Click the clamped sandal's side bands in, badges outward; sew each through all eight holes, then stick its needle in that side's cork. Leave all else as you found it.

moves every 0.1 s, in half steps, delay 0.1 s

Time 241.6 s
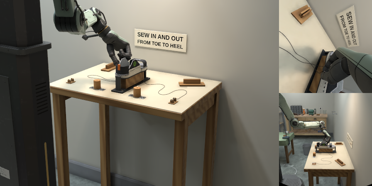C519 R481624706525584452572517567000t519541648i522568649m508552589r487548579e437557626

Ri499508501
hold
Ri498507502
hold
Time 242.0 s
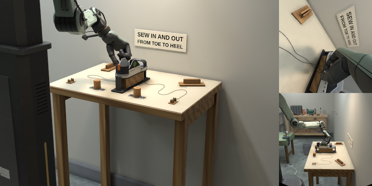C519 R481624706524584452572517567002t519540648i522571648m508553590r487548580e437557626

Ri498507503
hold
hold
hold
R503488504504498502500
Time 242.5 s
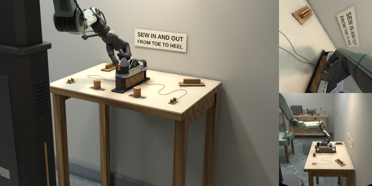C519 R481623706524584452572517567002t519540648i521571650m508553590r487548580e437557626

R499472506508498507500i498508502
R498466504517496511500i499504501
R496468495524492515500i500496499
R497468494527490517500i501494499
